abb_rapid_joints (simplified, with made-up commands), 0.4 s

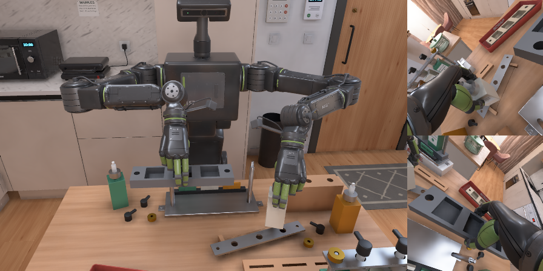R joints 96 33 -86 114 -118 88 -99, 482 -72 182, -1 0 -100, 100 1 -1, 61, tips 15 9 124, 23 84 125, 7 84 125, -10 43 56, -22 42 51. L joints 96 52 -95 106 70 -60 42, 539 192 140, -1 0 -100, -96 30 1, 44, tips 16 -16 124, 24 -74 125, 7 -75 125, -10 -43 56, -22 -42 50. Torso joints 465. Base. Camera 1160 -41 664, -88 4 -47, 4 100 0
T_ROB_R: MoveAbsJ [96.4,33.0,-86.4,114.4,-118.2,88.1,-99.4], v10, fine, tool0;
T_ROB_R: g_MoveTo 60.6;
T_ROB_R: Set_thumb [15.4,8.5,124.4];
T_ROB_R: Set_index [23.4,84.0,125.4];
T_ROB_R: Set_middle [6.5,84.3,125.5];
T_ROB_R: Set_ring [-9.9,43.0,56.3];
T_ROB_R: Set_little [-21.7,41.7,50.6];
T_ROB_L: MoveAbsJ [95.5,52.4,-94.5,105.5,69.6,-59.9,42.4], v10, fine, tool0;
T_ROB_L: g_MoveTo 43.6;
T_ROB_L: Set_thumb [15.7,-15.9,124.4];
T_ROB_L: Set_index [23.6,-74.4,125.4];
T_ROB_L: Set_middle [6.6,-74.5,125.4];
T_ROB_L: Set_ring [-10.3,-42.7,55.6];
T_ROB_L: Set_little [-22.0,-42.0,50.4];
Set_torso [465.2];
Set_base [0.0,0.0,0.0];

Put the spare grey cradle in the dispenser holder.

T_ROB_R: MoveAbsJ [99.6,19.0,-84.7,110.9,-114.8,94.7,-91.2], v300, fine, tool0;
T_ROB_R: g_MoveTo 45.8;
T_ROB_R: Set_thumb [16.3,30.2,122.2];
T_ROB_R: Set_index [22.6,72.8,124.5];
T_ROB_R: Set_middle [6.3,72.8,123.5];
T_ROB_R: Set_ring [-10.0,43.2,56.3];
T_ROB_R: Set_little [-21.2,41.3,50.8];
T_ROB_L: MoveAbsJ [95.6,52.4,-94.5,105.5,69.7,-60.0,42.4], v10, fine, tool0;
T_ROB_L: g_MoveTo 28.9;
T_ROB_L: Set_thumb [17.5,-38.8,119.5];
T_ROB_L: Set_index [22.5,-63.2,123.3];
T_ROB_L: Set_middle [6.0,-63.3,122.0];
T_ROB_L: Set_ring [-10.6,-42.2,56.0];
T_ROB_L: Set_little [-21.6,-42.0,50.5];
